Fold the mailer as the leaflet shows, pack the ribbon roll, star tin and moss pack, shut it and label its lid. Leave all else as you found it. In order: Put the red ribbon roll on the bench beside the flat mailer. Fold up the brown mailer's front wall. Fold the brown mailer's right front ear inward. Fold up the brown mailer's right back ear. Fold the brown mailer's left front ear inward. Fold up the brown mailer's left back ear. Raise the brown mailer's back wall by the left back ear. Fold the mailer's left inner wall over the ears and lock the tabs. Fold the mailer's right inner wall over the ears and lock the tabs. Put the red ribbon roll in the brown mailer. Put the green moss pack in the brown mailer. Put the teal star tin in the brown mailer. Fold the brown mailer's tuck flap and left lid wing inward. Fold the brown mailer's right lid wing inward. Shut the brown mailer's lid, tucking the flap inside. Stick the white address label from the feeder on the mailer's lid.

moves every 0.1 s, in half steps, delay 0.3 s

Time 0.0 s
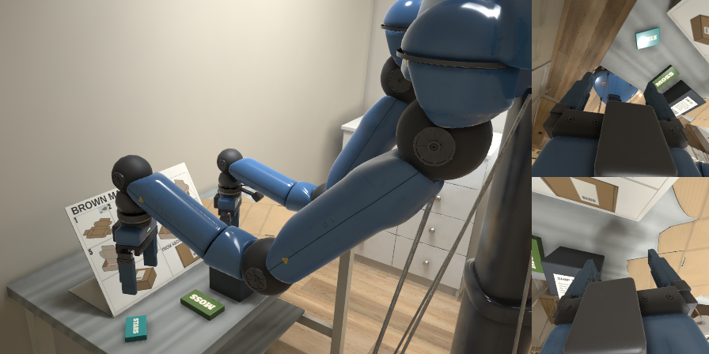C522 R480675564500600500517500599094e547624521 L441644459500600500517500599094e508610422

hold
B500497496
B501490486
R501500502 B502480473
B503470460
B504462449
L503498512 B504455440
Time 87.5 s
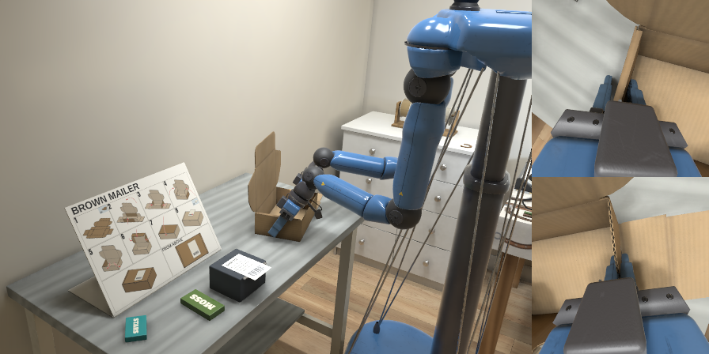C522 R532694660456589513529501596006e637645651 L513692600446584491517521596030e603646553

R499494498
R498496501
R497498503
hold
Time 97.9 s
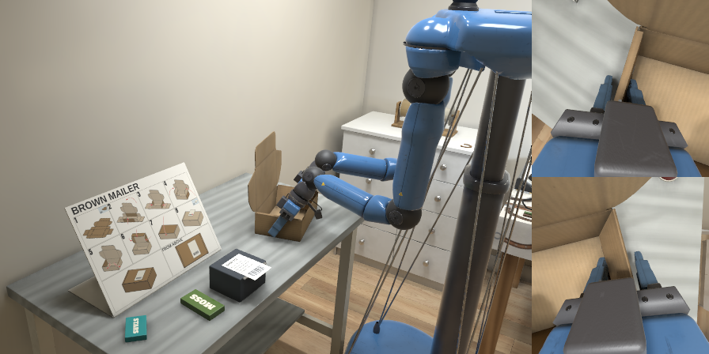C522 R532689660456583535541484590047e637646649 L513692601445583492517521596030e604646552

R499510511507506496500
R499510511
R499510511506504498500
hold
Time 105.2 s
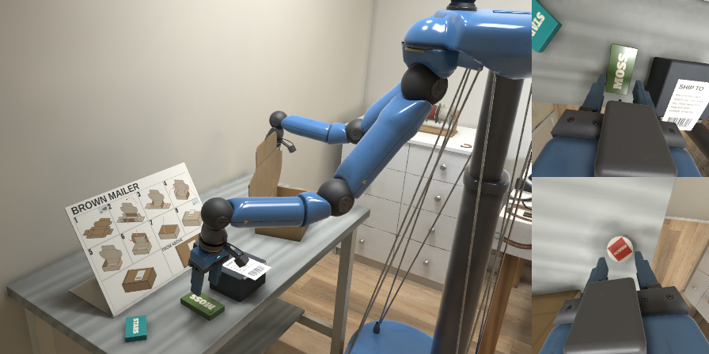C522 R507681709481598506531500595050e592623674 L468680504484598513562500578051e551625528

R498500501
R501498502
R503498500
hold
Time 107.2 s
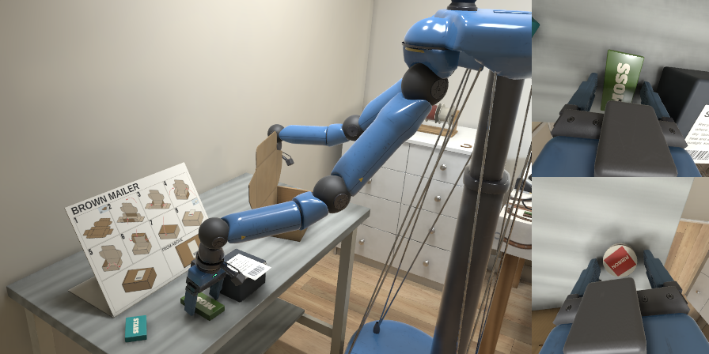C522 R505695710480598506531500595080e588620675 L466695506483598513562500578079e548623528

hold
hold
hold
L502498499
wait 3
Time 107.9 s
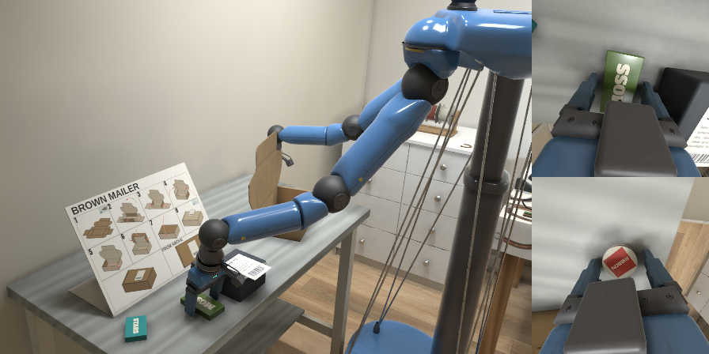C522 R505695710480598506531500595080e588620676 L466696506483598513562500578079e548623528

R500500500500500500473 L500500500500500500473
hold
hold
hold
hold
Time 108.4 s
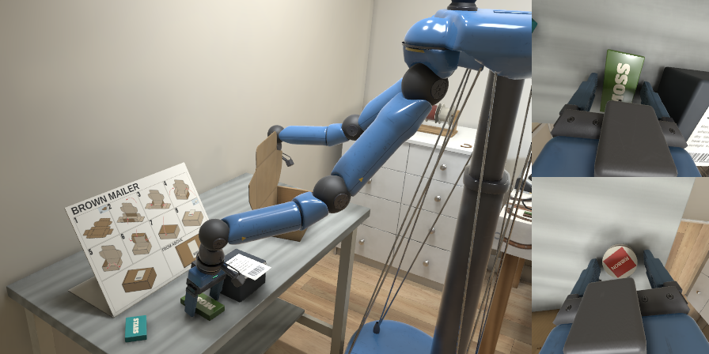C522 R505695710480598506531500595080e588620676 L466696506483598513562500578079e548623528

L500498500500500500494
hold
hold
R502500499500500500495
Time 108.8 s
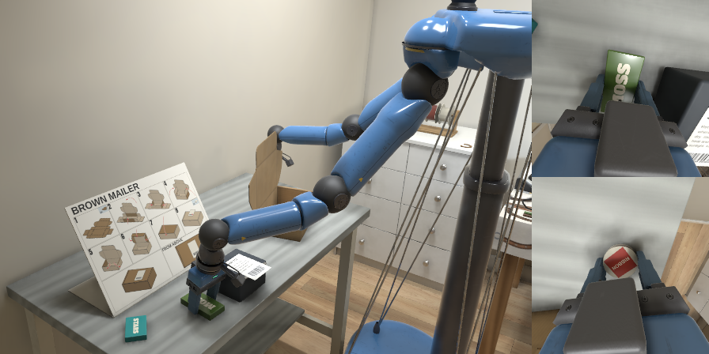C522 R505695710480598506531500595056e588619676 L466696506483598513562500578055e548623528

hold
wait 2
R500470500 L501478502
R503440500 L501454502
R519422491 L502434499
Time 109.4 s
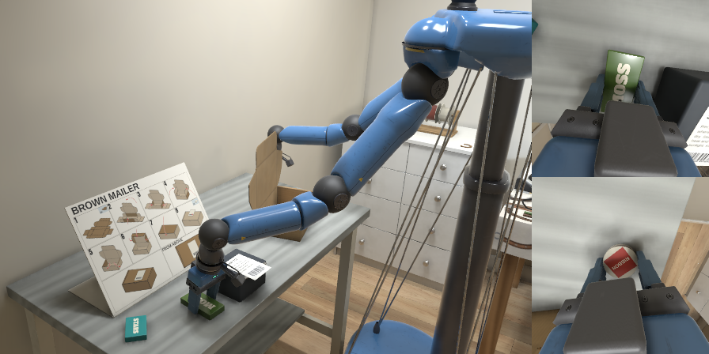C522 R505695710480598506531500595056e588620675 L466695506483598513562500578054e548623528

R544418478 L502422499
R571434462 L502422499
R594456453 L501426502
R604468446 L509430513502498499500
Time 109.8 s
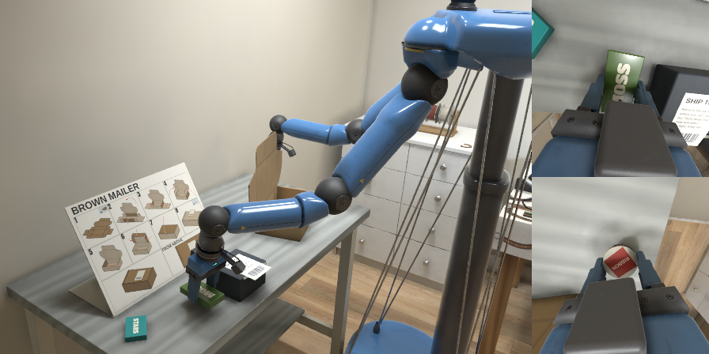C522 R508682708480598506531500595056e592623674 L466684506483598513562500578054e550624529

R609468442 L519436528500496500500
R608470435 L532458546500492500500
R600472426 L544480563502490499500
R572482409 L550496570500490497500
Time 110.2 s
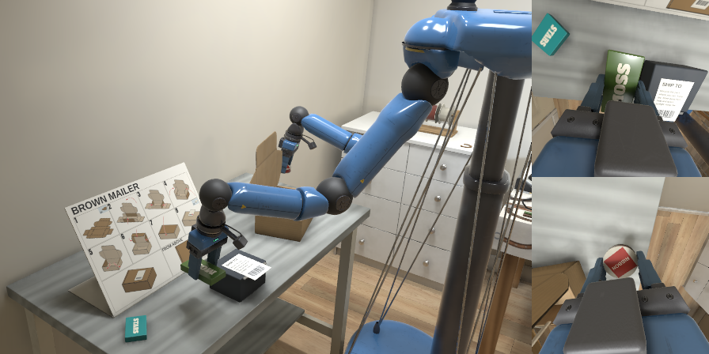C522 R528672698480598507531500595056e609636666 L467668508483598513561500579054e550624529

R539494392 L549502572499490498500
R508504382 L549502571500488500500
R489510380 L548502570503488500500
R479512378 L549502571502490499500
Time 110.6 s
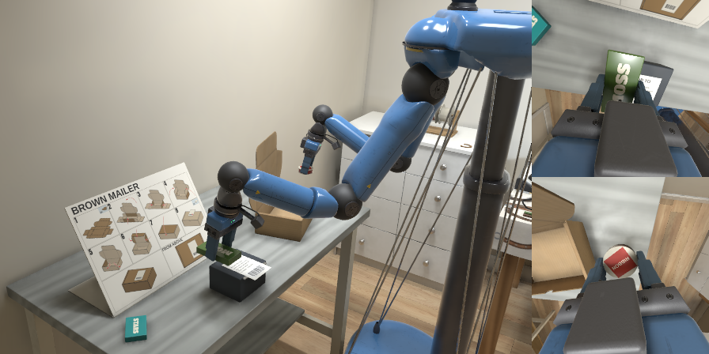C522 R547667680480598507531500595056e626643657 L477664522483598511555500583054e558632536

R479514381 L547502573502490499500
R479532399 L549500572500488500500
R480558425 L549500572500488500500
R482580458 L550500573502490499500
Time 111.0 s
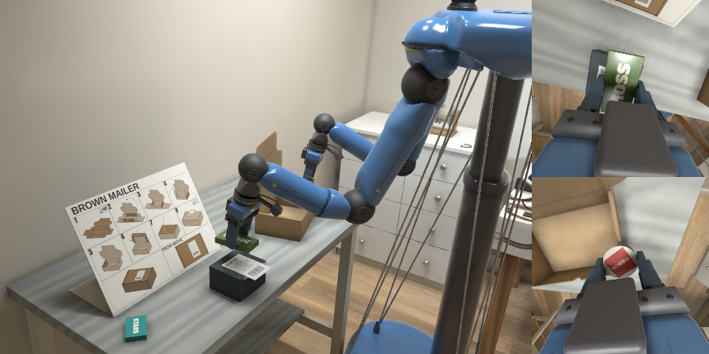C522 R544669654481598507531499595056e629644651 L488664538482598510548500588054e569639544

R485590486 L549500571502490499500
R490578501 L549502571500488500500
R494556502 L549502571500488500500
R497536500 L544500563502492499500
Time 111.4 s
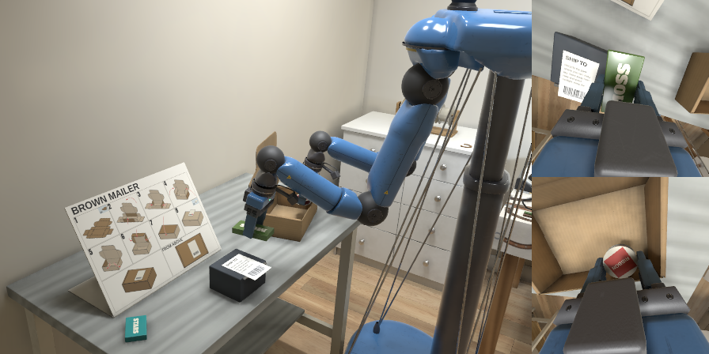C522 R540682640481598507531500595056e628644647 L499664554481598508540500592054e580643550

R500524500 L536500551502494499500
R500514500 L521500530502496499500
L508500509
hold
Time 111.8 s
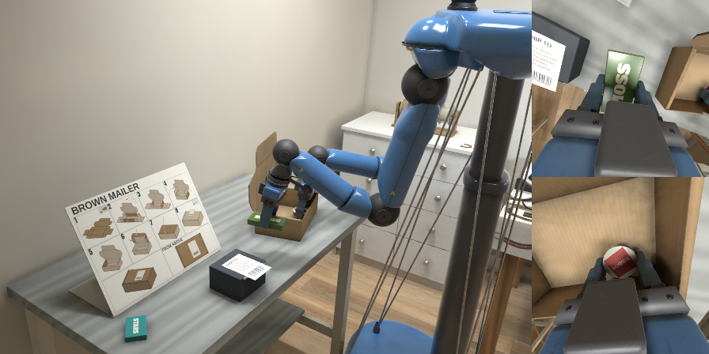C522 R539693640480598506531500595056e629644648 L509665568480598506533500595054e589645553

hold
R500500500500500500510
R500500500500500500508
hold
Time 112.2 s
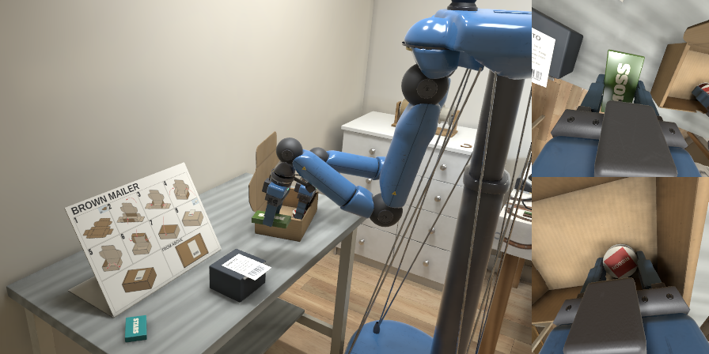C522 R539695640480598506531500595056e630644648 L510665571481598507531500595054e591645554

hold
hold
hold
hold
hold
